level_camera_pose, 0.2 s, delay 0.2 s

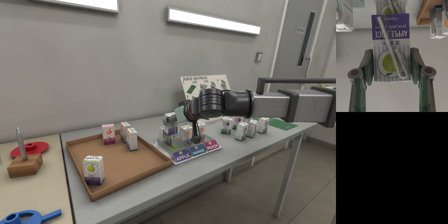R 25 249 659, -46 52 72, -84 1 -55, 46. Base. Camera 386, 1 31 95, 100 -3 0
R506562415454552572416501445046 B500500500

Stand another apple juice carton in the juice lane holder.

R506576415454552572416501446043
